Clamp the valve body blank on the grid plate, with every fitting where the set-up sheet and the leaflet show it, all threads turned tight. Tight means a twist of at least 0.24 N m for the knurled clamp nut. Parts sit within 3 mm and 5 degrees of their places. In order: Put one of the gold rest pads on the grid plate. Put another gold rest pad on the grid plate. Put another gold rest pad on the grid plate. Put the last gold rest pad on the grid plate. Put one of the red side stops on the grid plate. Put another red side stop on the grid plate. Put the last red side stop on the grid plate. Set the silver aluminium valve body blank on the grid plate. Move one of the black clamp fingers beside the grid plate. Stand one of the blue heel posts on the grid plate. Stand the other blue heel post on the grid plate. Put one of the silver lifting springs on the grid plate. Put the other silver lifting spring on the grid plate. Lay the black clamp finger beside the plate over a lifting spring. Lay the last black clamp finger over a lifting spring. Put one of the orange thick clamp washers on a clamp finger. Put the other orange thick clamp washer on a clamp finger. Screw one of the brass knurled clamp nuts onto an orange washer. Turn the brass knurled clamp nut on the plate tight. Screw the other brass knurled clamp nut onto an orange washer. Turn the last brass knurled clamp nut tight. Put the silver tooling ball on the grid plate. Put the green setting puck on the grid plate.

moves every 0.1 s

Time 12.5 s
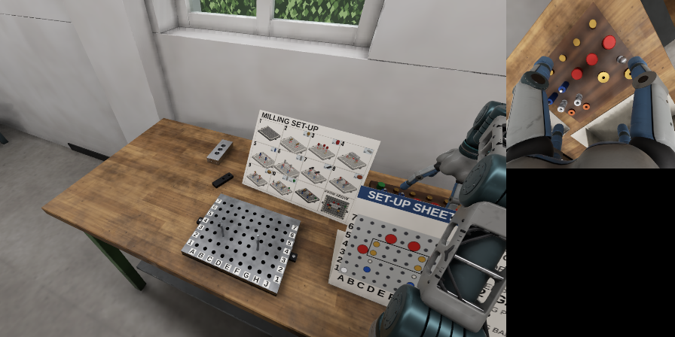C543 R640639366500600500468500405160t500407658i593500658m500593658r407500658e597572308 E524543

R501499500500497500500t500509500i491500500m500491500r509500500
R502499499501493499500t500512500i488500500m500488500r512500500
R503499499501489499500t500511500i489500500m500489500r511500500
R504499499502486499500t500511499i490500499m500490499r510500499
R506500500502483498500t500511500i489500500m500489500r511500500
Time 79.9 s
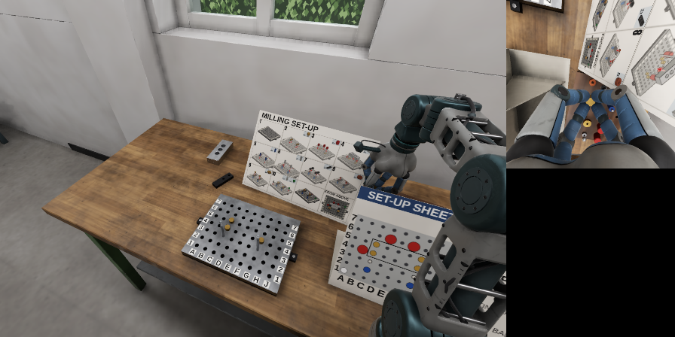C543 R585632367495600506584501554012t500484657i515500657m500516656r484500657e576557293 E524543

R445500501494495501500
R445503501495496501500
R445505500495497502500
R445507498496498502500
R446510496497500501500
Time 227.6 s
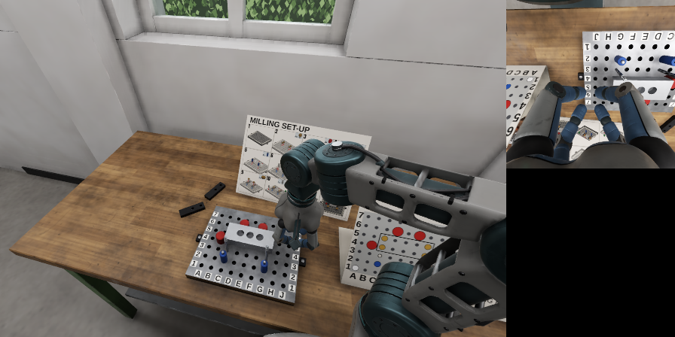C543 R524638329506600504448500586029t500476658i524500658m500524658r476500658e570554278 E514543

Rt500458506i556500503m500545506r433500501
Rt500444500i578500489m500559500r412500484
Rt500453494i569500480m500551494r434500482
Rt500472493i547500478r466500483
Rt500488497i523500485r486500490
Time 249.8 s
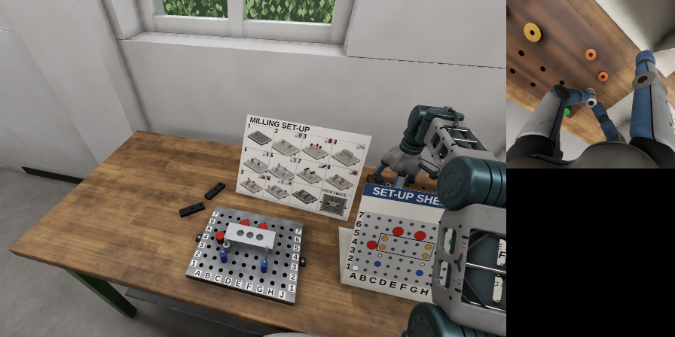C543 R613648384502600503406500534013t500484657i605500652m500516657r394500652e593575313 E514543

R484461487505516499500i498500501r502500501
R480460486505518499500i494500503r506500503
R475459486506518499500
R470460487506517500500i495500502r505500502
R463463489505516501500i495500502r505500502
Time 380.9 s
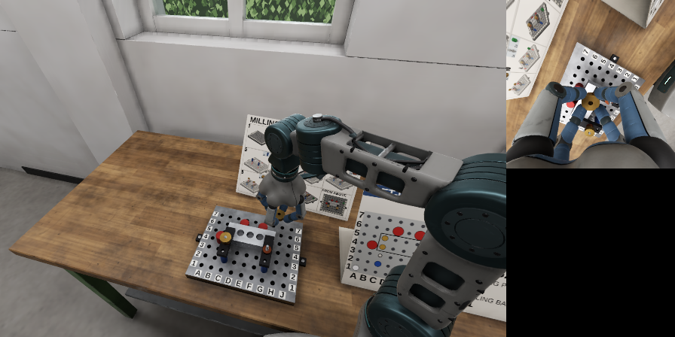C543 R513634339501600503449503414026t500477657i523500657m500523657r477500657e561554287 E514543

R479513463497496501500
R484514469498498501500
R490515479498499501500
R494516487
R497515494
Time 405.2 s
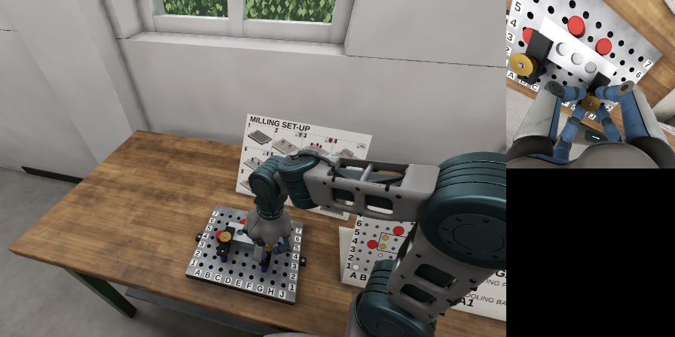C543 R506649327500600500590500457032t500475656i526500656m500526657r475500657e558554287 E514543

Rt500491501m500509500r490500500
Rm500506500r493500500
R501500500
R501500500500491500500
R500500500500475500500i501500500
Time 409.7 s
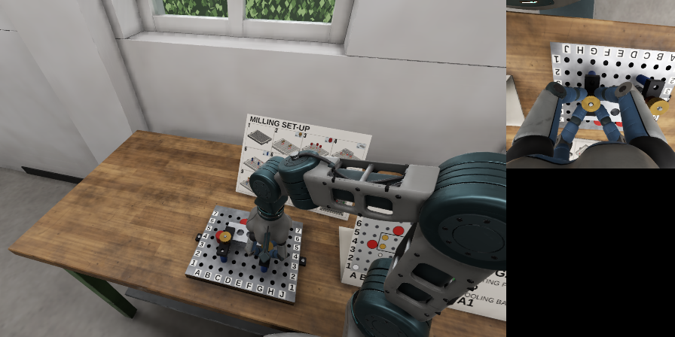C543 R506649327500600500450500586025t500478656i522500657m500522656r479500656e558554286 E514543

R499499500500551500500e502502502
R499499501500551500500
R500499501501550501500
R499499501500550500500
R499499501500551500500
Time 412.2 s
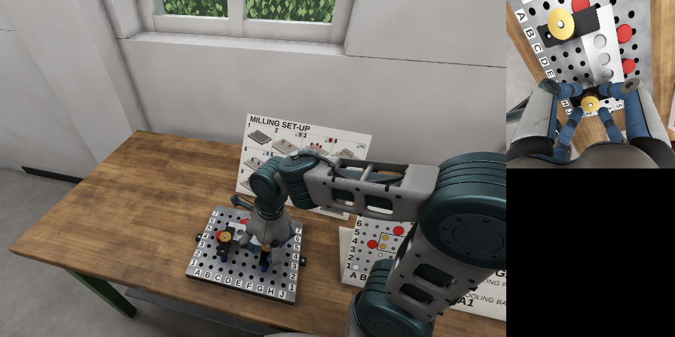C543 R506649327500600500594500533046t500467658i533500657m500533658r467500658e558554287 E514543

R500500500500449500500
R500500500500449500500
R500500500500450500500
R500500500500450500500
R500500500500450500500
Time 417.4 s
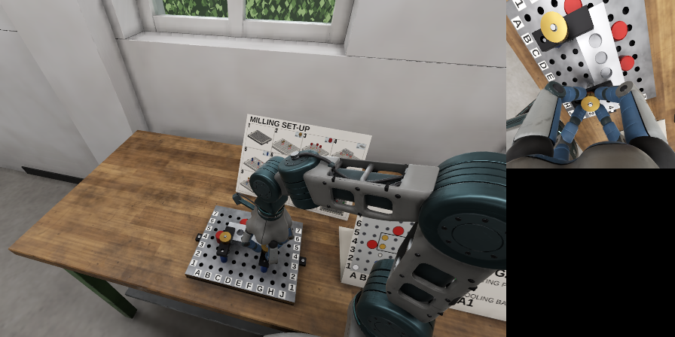C543 R506649327500600500599500516029t500476657i523500656m500524657r476500657e558554287 E514543

Rt500492500i508500501m500507500r493500500
Ri506500501m500506500r493500500
Rr496500500
hold
Ri501500500
R500499500
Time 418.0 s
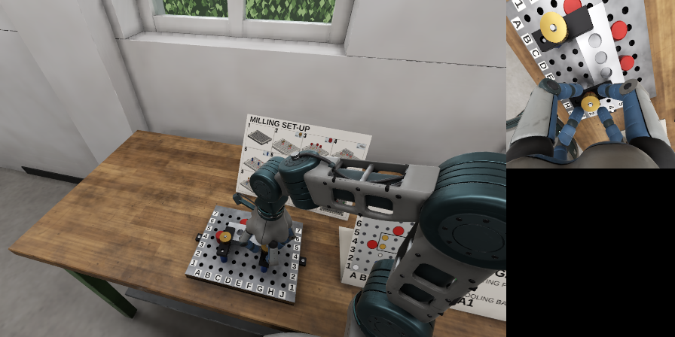C543 R506649327500600500599500516044t500468657i531500657m500531657r469500657e558554287 E514543

R500493500
R500486500t500504500i496500500m500496500r504500500
R501483501
R503485503500499499500i496500500r504500500
R508488510500496499500t500499500i499500500m500501500r501500500
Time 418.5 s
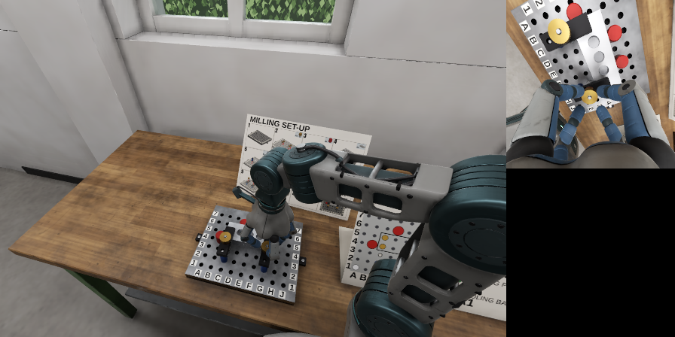C543 R507643327500600500599500516037t500472657i527500657m500527657r472500657e560554285 E514543

R515490517499494498500t500501500i497500499m500498500r503500499
R524490525498491498500t500503500i499500500r502500500
R529491532498488497500t500501499i498500499r502500499
R535492536499487497500t500501500i498500500r502500500
R538493537499487497500i499500500r501500500
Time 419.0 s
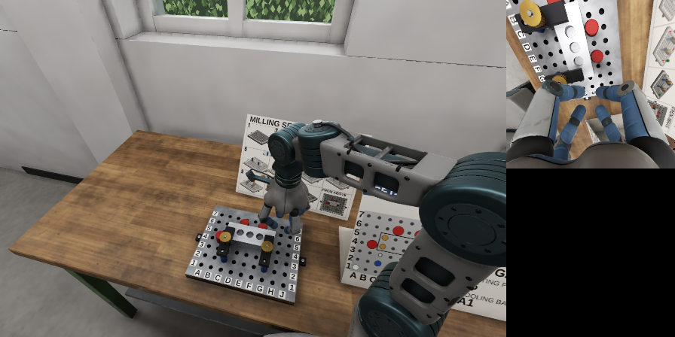C543 R520638342504600498594497534034t500473656i525500657m500526657r475500657e560554288 E514543

R540493536499487497500i499500500m500499500r501500500
R541494535499488497500t500501500
R543495533499490498500t500499501i501500501m500501501r499500501
R545495530499491498500t500501500i498500500m500498500r502500500
R547496526500493498500m500498499
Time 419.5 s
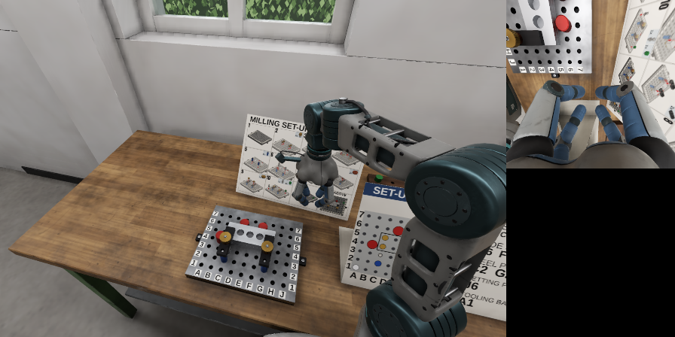C543 R543635360508600496585496553033t500473657i525500657m500525657r475500657e561556296 E514543

R549496522501495499500t500501500i501500500m500500501r499500500
R551497518m500501501e515505507
R553497514502500499500e518505504
R554498509503502500500e519503500
R554499505503504500500e520502497
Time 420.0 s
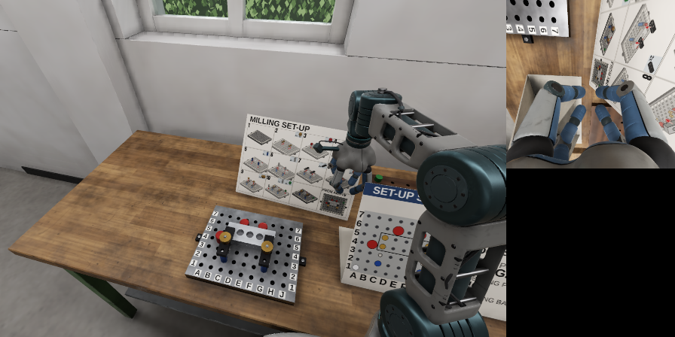C543 R570633369508600498583495556032t500474657i525500657m500525658r475500657e569558299 E514543

R555500502503506501500e521501495
R555501499503507501500e521501494
R554503496504507500500e522502493
R554504495504508500500e522502494
R554505495503508501500
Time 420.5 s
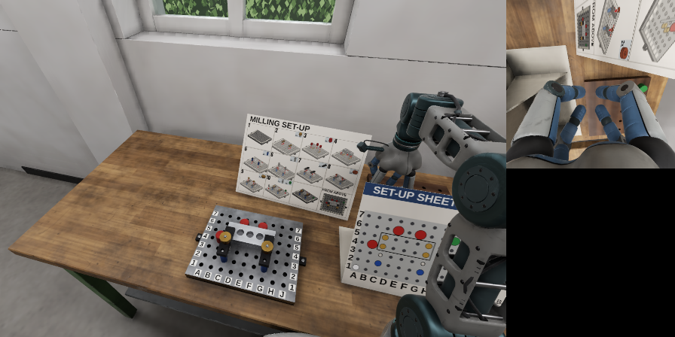C543 R600634368506600503589493545032t500474657i526500657m500525658r474500657e581559297 E514543

R554506495503507500500
R554508494503507500500
R554509494503507500500
R554510495503506500500
R553511496502505499500
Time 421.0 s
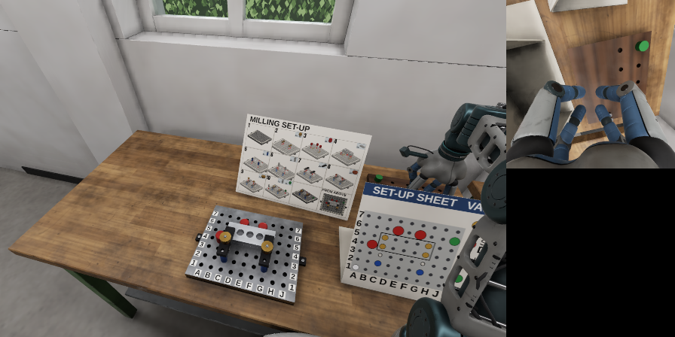C543 R629638365506600507594492532032t500474657i526500657m500525658r474500657e593563297 E514543

R552512498502504500500
R552513500501504500500
R552515502
R548516504500501501500
R542516506
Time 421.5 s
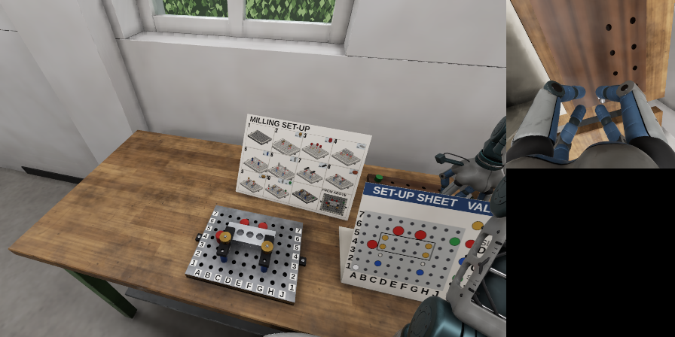C543 R656645366505600507596493527032t500474657i526500657m500525658r474500657e609574304 E514543

R535515506
R525515506500500500500
R517515504
R509514503
R503510501
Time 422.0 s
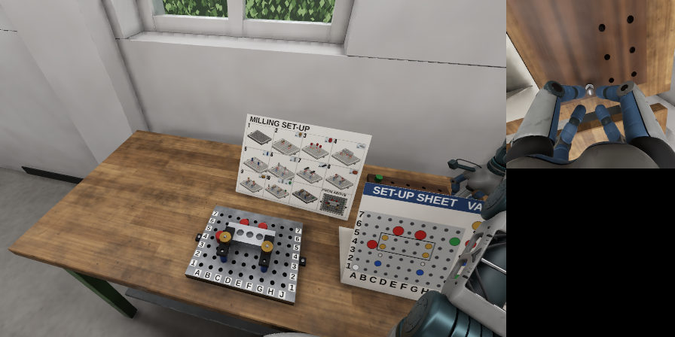C543 R669654368504600507596494527032t500474657i526500657m500525658r474500657e617586310 E514543

R500505500
hold
hold
hold
R498501502
R497503503500499501500
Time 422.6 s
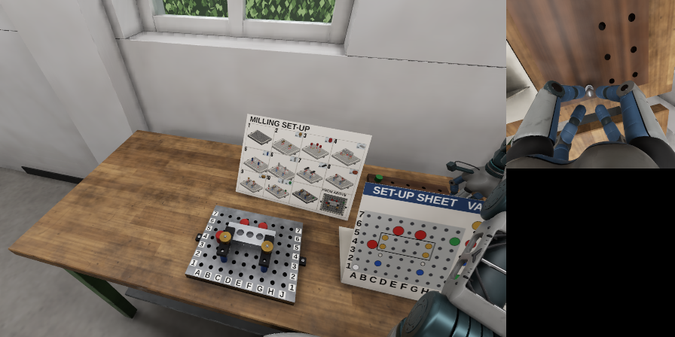C543 R669655368504600507596494527032t500474657i526500657m500525658r474500657e617586310 E514543

R497507502
R500510500500500500500
R500511500
R500512500e503504498
R500512500
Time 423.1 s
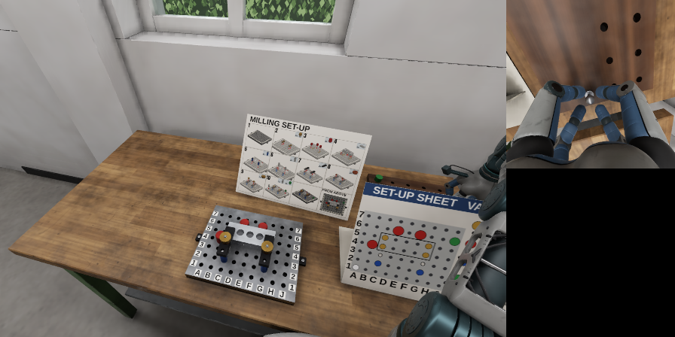C543 R668660369504600507596494528032t500474657i526500657m500525658r474500657e618588310 E514543

R501511500
R499509501
R499506501
R500503499
hold
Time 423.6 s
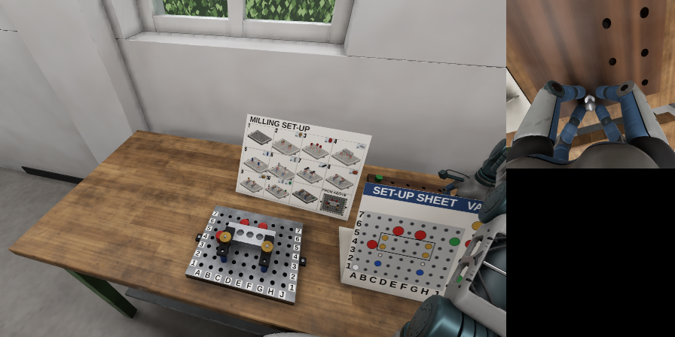C543 R668665369504600507596494528032t500474657i526500657m500525658r474500657e618589310 E514543

hold
Rt500505500i496500500m500494499r504500500
hold
Rt500505500i496500500m500494500r504500500
Rt500505500i496500500m500496500r504500500
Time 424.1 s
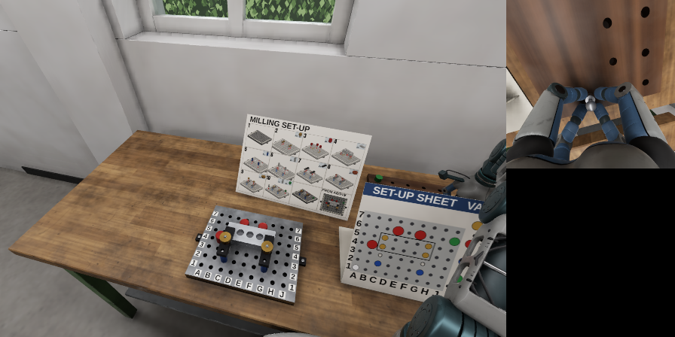C543 R668665369504600507596494528021t500480657i522500657m500519657r478500657e618589310 E514543

Rt500505500i496500500m500496500r504500500
Rt500505500i496500500m500495500r504500500
Rt500505500i496500500m500495500r504500500
Rt500505500i496500500m500495500r504500500
Rt500499500i495500500m500500499r505500500
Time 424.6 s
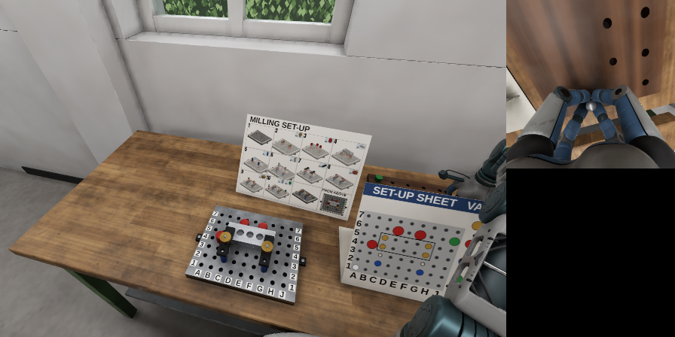C543 R668664369504600507596494528010t500486658i516500657m500515658r484500658e619589310 E514543

Rt500499499i495500500m500500499r501500500
Ri495500500r499500500
Rt500504498i498500498m500496498r504500498
Rt500507497i493500495m500490495r510500495
Rt500508497i490500494m500488494r512500494
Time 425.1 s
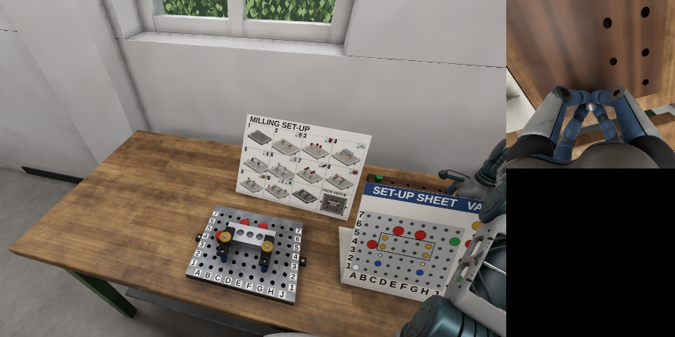C543 R668665368504600507596494528008t500487656i513500657m500514657r486500657e618589310 E514543

Rm500489495
R500500501
hold
Rr509500496
hold
R500499501
R500492501
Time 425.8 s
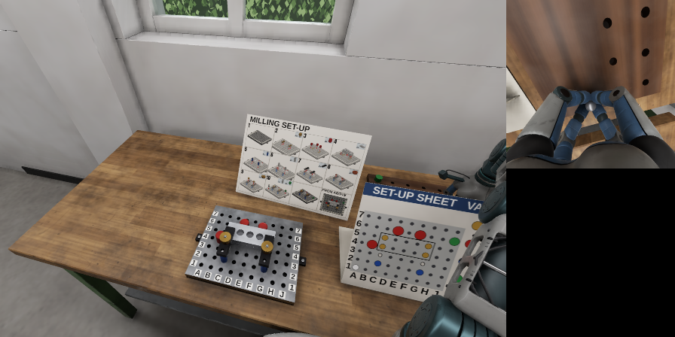C543 R668665369504600507596495528007t500488657i512500657m500514657r486500657e618589311 E514543

R500485500t500507496i489500494m501487493r512500494
R498484500500499500500t500509495i487500493m501486492r513500493
R494486501500497500500m501485492r514500493
R487486501500494500500t500506498i492500496m501490495r509500496
R479484501499490500500t500506497i491500495m501489494
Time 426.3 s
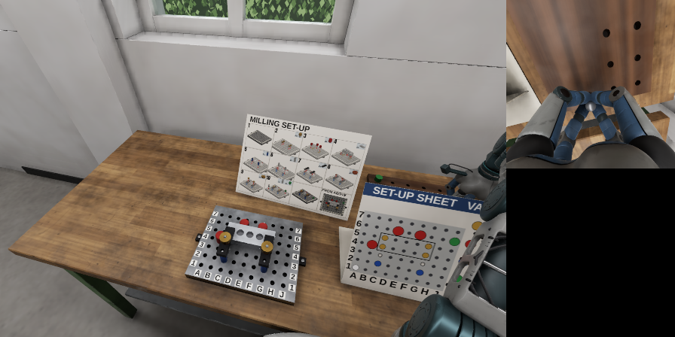C543 R665657369503600507594494532007t500488656i512500657m500513657r487500657e616585309 E514543

R467480502498486500500t500507496i489500494m501487493r511500494
R458478502498484501500t500508495i488500493m501486492r513500493
R451476502498484501500t500509496i487500493m501485492r514500493
R449477501498486501500m501485492r513500493
R447480502499488501500m501485492
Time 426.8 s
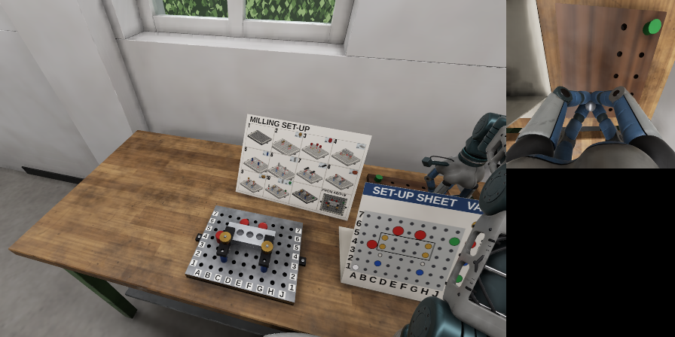C543 R643646370502600505582496557006t500488657i512500656m500513657r487500657e604572306 E514543

R446482501499490501500m501485492e477483489
R446483501499492501500m501485492
R445485500499495502500m502485492
R443488501499497502500t500509495i488500493m502485492
R444489500m502485492
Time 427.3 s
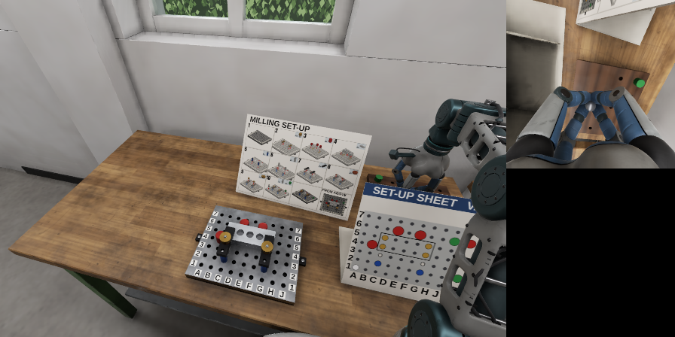C543 R614638370500600504574497567006t500488657i512500656m500513657r487500657e591563300 E514543

R444490499m502485492
R444491499m502485492
R444492499m502485492
R444492498500501501500i488501494m502485492r513501493
R444493497500502501500i488501494m502485492r513501493
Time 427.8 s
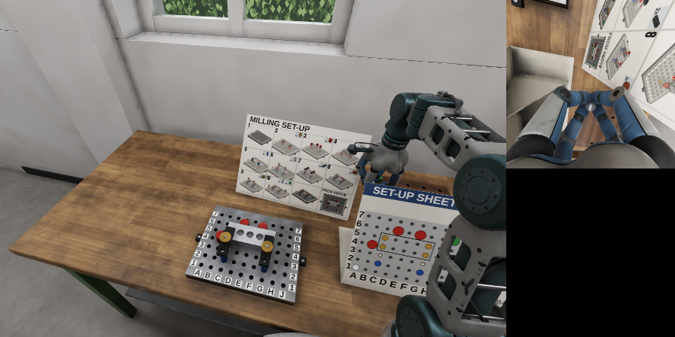C543 R583633370499600504575498566006t500488656i512500656m500513657r487500657e579558295 E514543

R444494497i488501494m502485492r513501493
R444495497500501500500i488501494m502485492r513501493
R443495496t501509495i488501494m502485492r513501493e484499500
R444495494t501509495i488501493m502485492r513501493
R445495493499500501500t501509495i488501493m502485492r513501493
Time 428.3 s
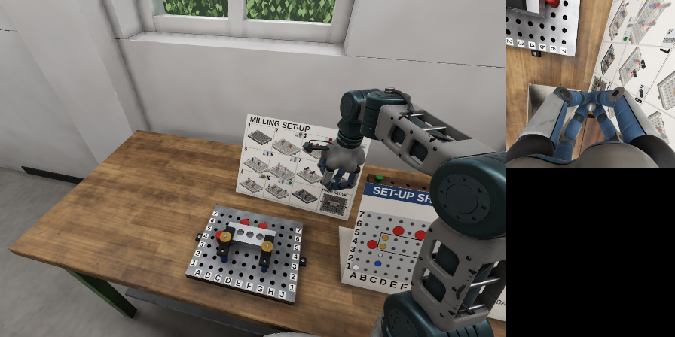C543 R553630368500600505576497565006t500488656i512500657m500513657r487500657e569557295 E514543

R444496493t501509495i488501493m502485492r513501493
R443497492t501509495i489501494m502485492r513501493
R444498490500499500500t501509495i489501494m503485492r513501493
R445499489500498500500t501509495i489501494m503485492r513501493
R445499487499498500500t501509495i488501494m503485492r513501493
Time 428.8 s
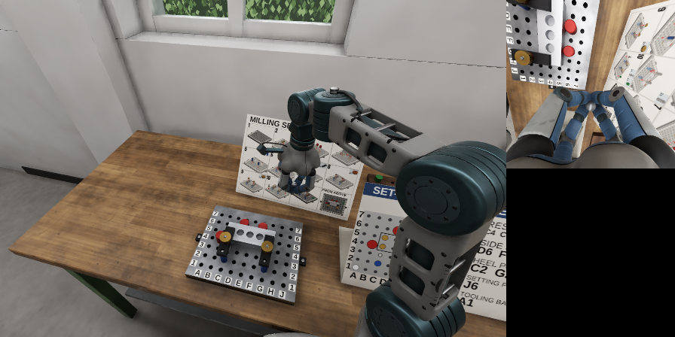C543 R523629363500600504575498566006t500488656i512500657m500513657r487500657e558556297 E514543

R446500485499498500500t501509495i488501494m503485492r513501493
R447501482500498500500t501509495i488501493m503485491r513501493
R447503480500497500500t501509495i488501493m503485491r513501493
R449504477t501509495i488501493m503485491r513501493
R450506475499498500500t501509495i489501494m503485492r513501493
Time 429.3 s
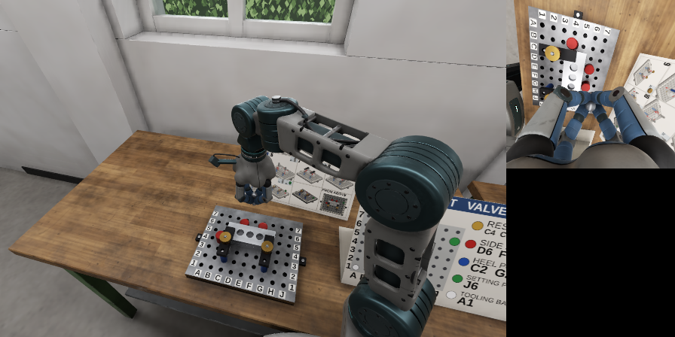C543 R494630352500600503573498569006t500488656i512500657m500513657r487500657e544557299 E514543

R453507471499498500500t501509495i489501494m503485492r513501493
R454509468500498501500t501509495i489501494m503485492r513501493
R457513466500498501500t501509495i489501493m503485491r513501493
R460517466499498500500t501509495i489501493m503485491r513501493
R464524466i488501494m503485492r512501494e478508499
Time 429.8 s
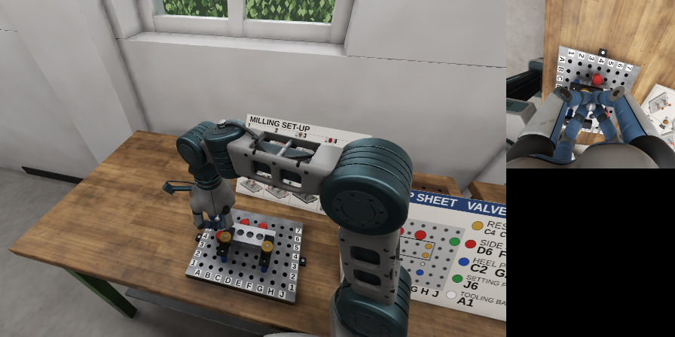C543 R470636336501600502570498571006t500488656i512500656m500513656r487500657e531558298 E514543

R468529468499499501500t501509495i488501494m503485492r512501493
R477533474t501509495i488501494m503485492r512501493
R484534482i488501494m503485492r512501494
R492533490t501509495i488501494m503485492r512501494
R498527496i488501494m503485492r512501494
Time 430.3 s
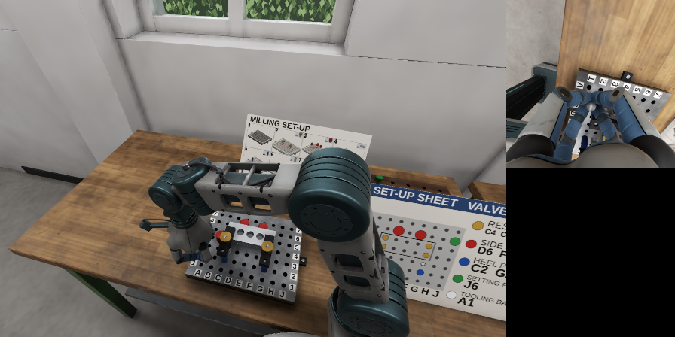C543 R459653323501600501570499572006t500488656i512500657m500513657r487500657e522562298 E514543

R500520499i489501494m503485492r512501494
R500513500i489501494m503485492r512501494
R500506500i489501494m503485492r512501494
Ri489501494m503485492r512501494
Ri489501494m503485492r512501494
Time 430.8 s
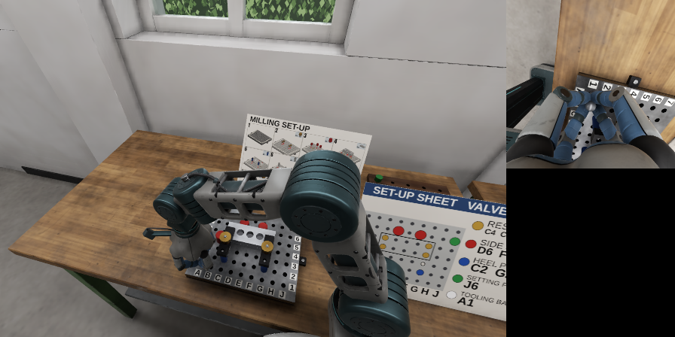C543 R459660323500600501570499572006t500488656i512500657m500513657r487500657e520563299 E514543

Ri489501494m503485492r512501494
Ri489501494m503485492r512501494
R501501501500499500500t501509495i489501494m503485491r512501494
R501502501t501509495i489501494m503485491r512501494
R500503500t501509495i489501494m504485491r512501494
R500504500t501509495i489501494m504485491r512501494
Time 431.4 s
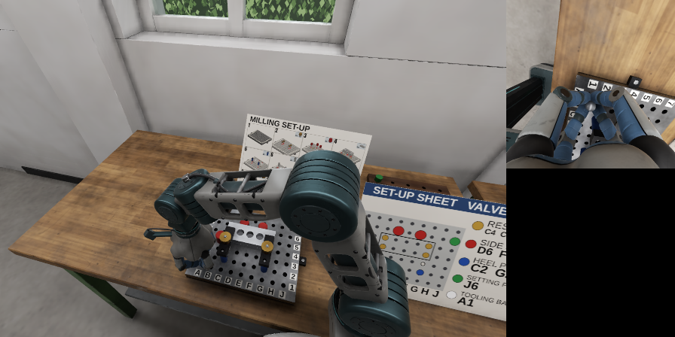C543 R459661323500600501569499572006t500488656i512500657m500513656r487500657e519564299 E514543

R500505500t501509495i489501494m504485491r512501494
R500507501t501509495i490501495m504485492r512501494
R500507501t501509495i490501495m504485492r512501494
R500505500t501509495i489501494m504485492r512501494
Rt501509495i489501494m504485491r512501494
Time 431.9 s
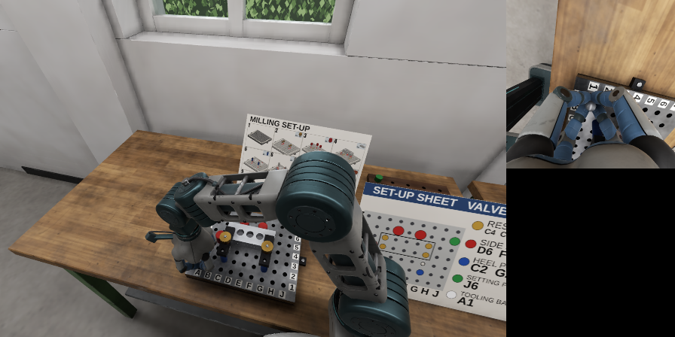C543 R459664323500600501569499572006t500488656i512500657m500513657r487500657e518564300 E514543

Rt501509495i489501494m504485491r512501494
Rt501509495i489501494m504485491r512501494
Rt501509495i490501494m504485491r511501494
Rt501507497i492501496m503488494r509501496
Rt500502499i497500499m501496498r503500499
Rt500499500i501500500m500501500r499500500
Rt500497500i503500500m500503500r497500500
Rt500495500i505500500m500505500r495500500
Rt500490500i510500500m500509500r491500500
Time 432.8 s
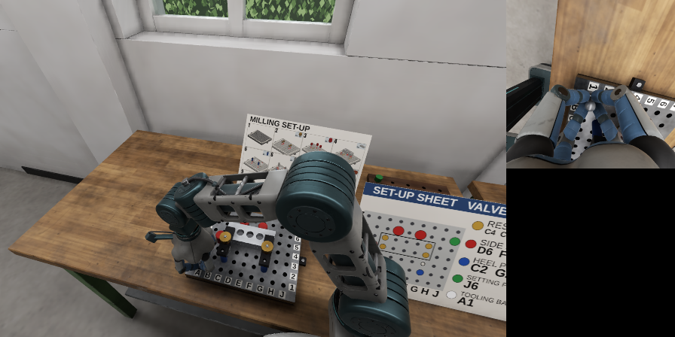C543 R459664323500600501569499572015t500483657i516500657m500517657r483500657e518564300 E514543

Rr490500500
Rr495500500
Rt500499501
Rt500500501
R500498500
R500492500
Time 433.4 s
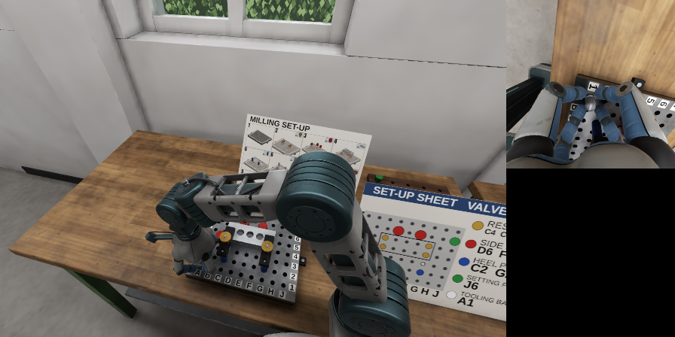C543 R459663323500600501569499572028t500477658i524500657m500524657r476500657e518564299 E514543

R500484500t500495500i505500501m500505501r496500501
R501474501
R503467502500501499500i504500500m500504500
R511464507501503499500r498500500
R520466513501506499500
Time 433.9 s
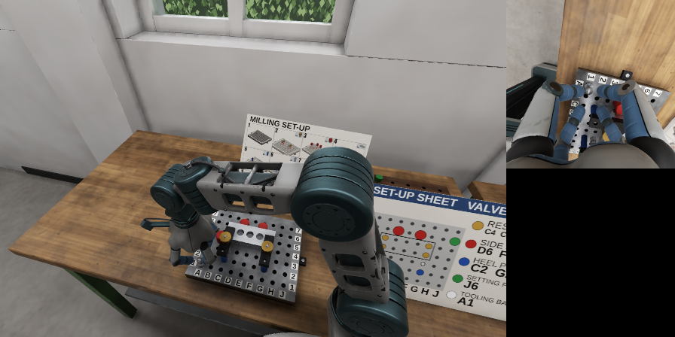C543 R461649324500600502570498571038t500472658i528500657m500528657r472500658e524561298 E514543

R530470520501509500500
R537474525501511500500
R541479528501512499500
R544484528502513499500
R545488528502513499500
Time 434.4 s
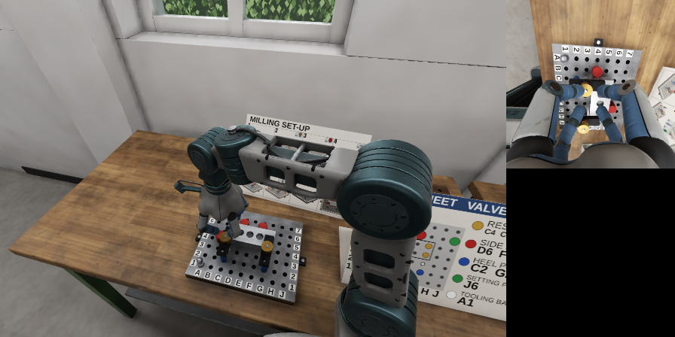C543 R480636338501600504583497555038t500472658i528500657m500529657r472500658e539557296 E514543

R546489528502513500500
R546491528502514500500
R546492527503515500500
R547493526503515500500
R548494526503515500500
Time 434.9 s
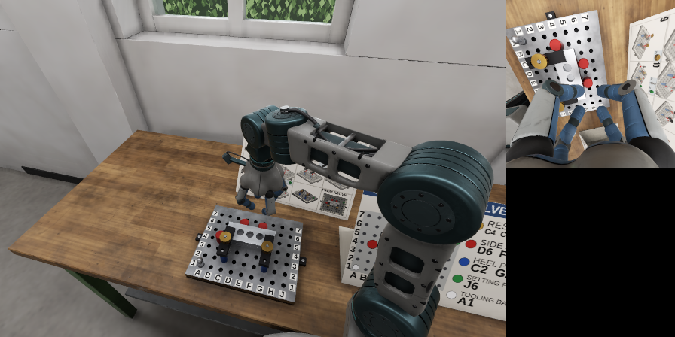C543 R505631352502600508595496532038t500472658i528500657m500529657r472500658e551555294 E514543

R548494525503515501500
R548494523503516502500
R550495521503517502500
R551496520503517502500
R550496519503518502500
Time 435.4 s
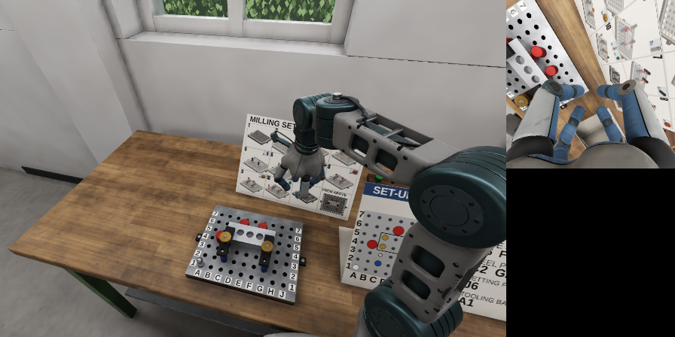C543 R532629365501599512600499502038t500472658i528500657m500529657r472500658e561555292 E514543

R550496517503518502500
R550496515503518503500e519502498
R550497512503518503500
R550498510503518503500
R547498508503518503500
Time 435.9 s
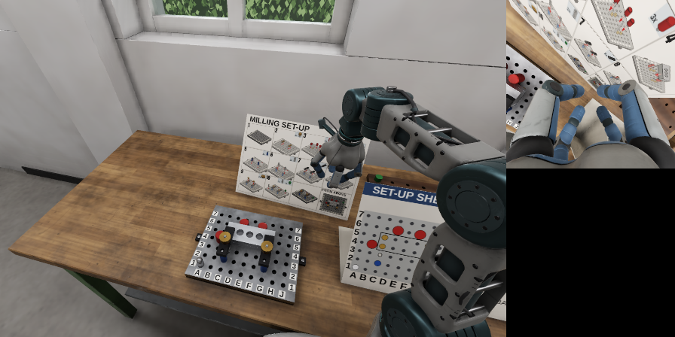C543 R559627373501599517595505468038t500472658i528500657m500529657r472500658e570556291 E514543

R546498506503518503500
R547498503502518503500
R547499502502518503500
R546500501502518503500
R545501501502519503500
